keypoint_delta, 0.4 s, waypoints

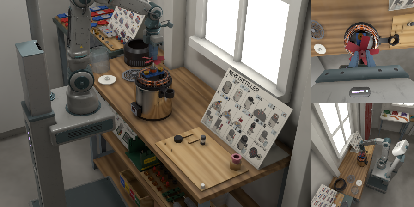R -6 1046 2022, 1 100 0, 49 -1 -87, 23. Base. Camera 1363, 0 55 84, 100 0 0

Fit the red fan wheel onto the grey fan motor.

R503507504503499487490499509 B500500500
